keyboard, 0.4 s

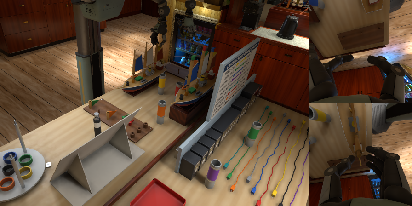R 73 617 1625, -8 100 5, -75 -10 65, 28, tips 0 -23 145, 23 23 146, 0 22 147, -23 22 147. L 274 585 1715, 0 100 0, -56 0 83, 32, tips 0 26 129, 23 -103 129, 0 -24 131, -23 -103 129. Base. Camera 1726, 4 57 82, 100 -7 0

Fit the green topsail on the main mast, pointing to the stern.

R> r12
